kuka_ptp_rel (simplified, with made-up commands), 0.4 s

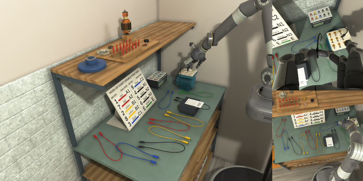R joints 42 16 16 121 29 12 50, 608 -238 270, 57 -12 -81, -34 -94 -11, 3, tips 0 -15 157, 30 95 176, 0 11 159, -30 95 176. Torso joints 849. Base. Camera 160 1200 910, 47 -73 -49, -86 -51 -6

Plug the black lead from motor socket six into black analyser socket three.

PTP_REL {A1 -1.04, A2 13.34, A3 3.48, A4 -9.39, A5 5.49, A6 -18.96, A7 4.29}
GRIP(0.0)
